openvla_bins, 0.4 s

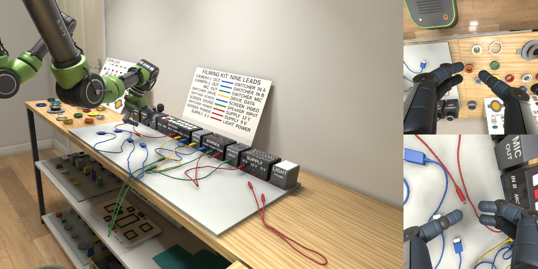R -258 -42 1221, 7 79 61, 85 -36 37, 22, tips 0 -20 130, 12 19 131, -12 19 131. L -610 -259 1273, -8 94 33, -56 -31 77, 24, tips 0 21 146, 12 -19 147, -12 -20 147. Base. Camera 447, 7 -94 -33

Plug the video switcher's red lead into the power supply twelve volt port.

127 128 129 124 132 134 45 128 128 128 128 128 128 128 128 128 128 128 128 128 128 128 49 128 128 128 128 128 128 128 128 128 128 128 128
